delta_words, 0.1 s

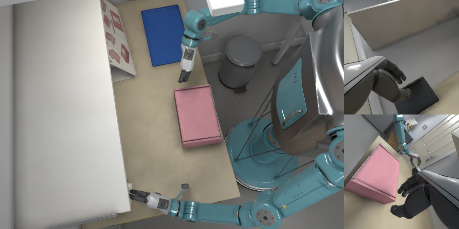R 28 990 552, -17 99 -3, -20 -6 -98, 35, tips 15 22 124, 21 71 126, 4 72 125. L -162 1056 81, -85 45 26, 47 88 0, 24, tips 15 -28 124, 21 -66 125, 5 -66 125. Base. Camera 1135, -2 94 35, 100 2 0

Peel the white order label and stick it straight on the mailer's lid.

R right 0 open 1t500500500i500500500m500500500 L left 15 ccw 1 close 2t500496500i500502500m500501500 B500500500
